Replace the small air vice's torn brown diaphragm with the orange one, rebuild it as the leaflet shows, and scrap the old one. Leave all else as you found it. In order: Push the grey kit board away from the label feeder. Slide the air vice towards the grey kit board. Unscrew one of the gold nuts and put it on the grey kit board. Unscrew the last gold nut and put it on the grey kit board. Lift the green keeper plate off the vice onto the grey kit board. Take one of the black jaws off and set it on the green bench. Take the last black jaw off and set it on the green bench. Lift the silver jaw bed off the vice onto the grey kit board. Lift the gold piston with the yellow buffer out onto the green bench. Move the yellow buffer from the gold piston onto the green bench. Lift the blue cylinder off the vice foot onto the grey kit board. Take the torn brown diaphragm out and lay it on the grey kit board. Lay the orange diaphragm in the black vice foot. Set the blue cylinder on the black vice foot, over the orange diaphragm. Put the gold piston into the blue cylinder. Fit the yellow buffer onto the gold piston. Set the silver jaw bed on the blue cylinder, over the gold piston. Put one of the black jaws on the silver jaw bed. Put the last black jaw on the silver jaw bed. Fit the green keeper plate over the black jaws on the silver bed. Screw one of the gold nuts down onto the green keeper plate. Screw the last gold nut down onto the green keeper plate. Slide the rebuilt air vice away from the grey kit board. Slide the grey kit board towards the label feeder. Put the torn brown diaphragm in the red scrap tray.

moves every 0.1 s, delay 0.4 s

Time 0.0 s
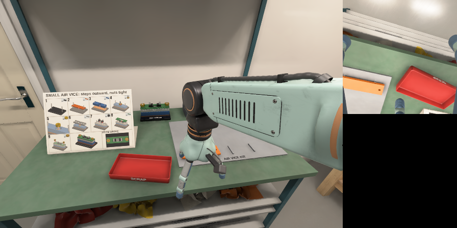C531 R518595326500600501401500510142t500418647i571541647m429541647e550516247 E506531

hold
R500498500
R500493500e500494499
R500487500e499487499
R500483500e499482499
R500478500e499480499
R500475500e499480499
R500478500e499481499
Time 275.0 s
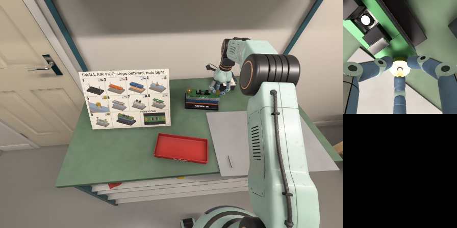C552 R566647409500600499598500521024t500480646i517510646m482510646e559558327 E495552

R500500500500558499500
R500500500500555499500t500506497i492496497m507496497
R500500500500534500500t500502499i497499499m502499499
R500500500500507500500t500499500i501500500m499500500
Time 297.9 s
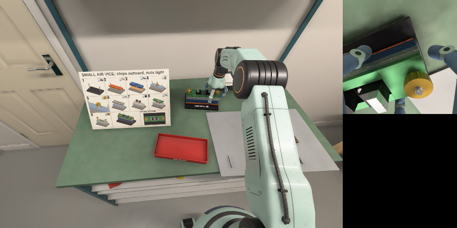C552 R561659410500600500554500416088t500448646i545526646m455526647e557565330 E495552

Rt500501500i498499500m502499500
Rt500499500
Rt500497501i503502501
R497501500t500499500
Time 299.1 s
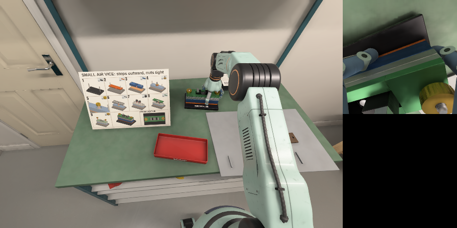C552 R556663411500600500555500417079t500456646i547529647m462522647e555567331 E495552

R475501501i472477499
R473502501i466473498
R471503501501498498500i460469497
R468503501501498498500i456466496m501499500
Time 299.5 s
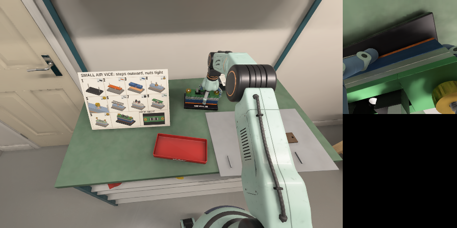C552 R552663411499600500557500418086t500457646i555537645m462522647e552568331 E495552

R468503501i452463494
R468503502501498498500i449460492
R468503502i449460491
R468503501i449459489
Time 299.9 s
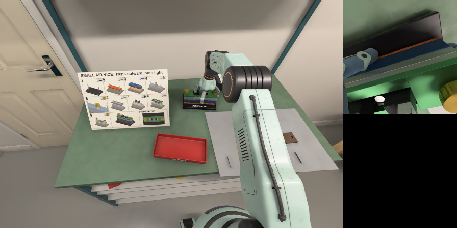C552 R548663412498600499559500419090t500457646i558540644m462523647e550570332 E495552

R468503501501498498500i449459488
R468503501i450459488m502497499
R471503501501498499500i453460487m503497499
R482502501t500485500i467469493m489506500
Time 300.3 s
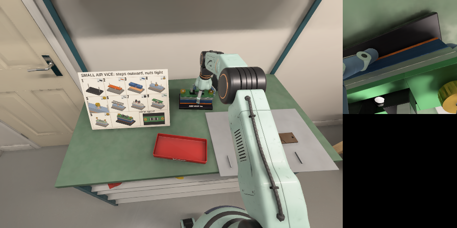C552 R543663413499600499559500420089t500457646i557539644m461523647e547571332 E495552

R495502500m486508500
R504501499i471476493m488508500
R508501499i474479493m496503500
R511500499i479483494
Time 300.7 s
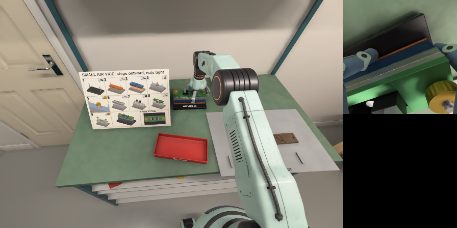C552 R536663413501600499561498421080t500456646i549526646m461522646e544572332 E495552

R513499498i486488495
R510493498i493493497m501500500
R505482499i501500500
R501470500i507506502
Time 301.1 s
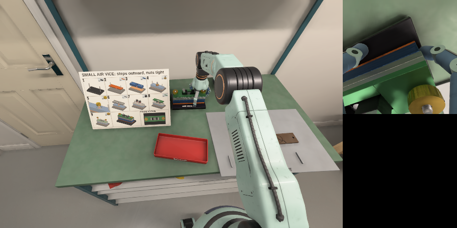C552 R541663412501600500561499421088t500442646i536514646m449529647e546571332 E495552

R500460501i517512504
R500460500i518519503
R500469500500499500500i514517501
R499481500501496500500i508511500
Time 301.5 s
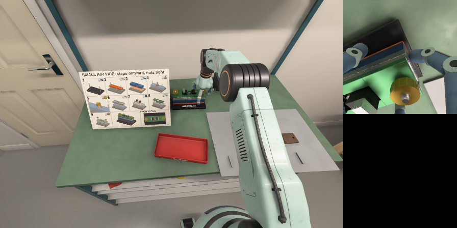C552 R545657412500600500561500421082t500442646i529507643m449529647e548567330 E495552

R497490499502492500500i504505500
R496495498502488500500
R495496498503485500500i501501500
R494498498504484500500
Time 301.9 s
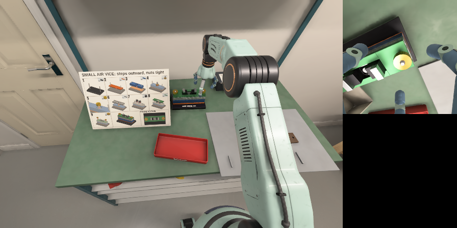C552 R544642412500600501563500422098t500442646i547526647m449529647e548560328 E495552

R494498498504483499500
R494498498504483499500
R494499498504483499500
R494499498504483499500
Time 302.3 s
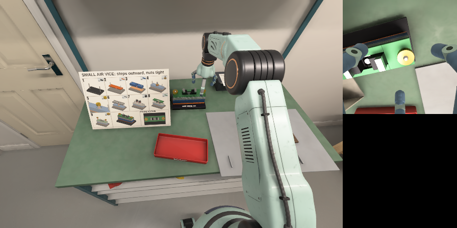C552 R543640411500600505577503436100t500442646i550529647m449529647e548555325 E495552

R494499498504483498500
R494499498504483498500
R494499498504483498500
R495499498504483497500
